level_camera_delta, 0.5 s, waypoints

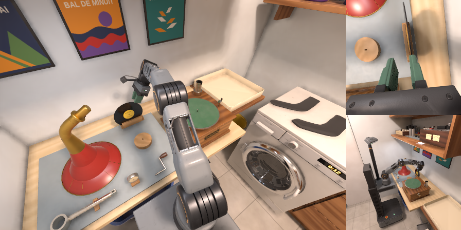R -205 513 621, -44 86 -24, -53 -3 85, 24. Base. Camera 714, 0 72 69, 100 0 0

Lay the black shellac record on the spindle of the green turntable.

R474528504498500499500 B500500500
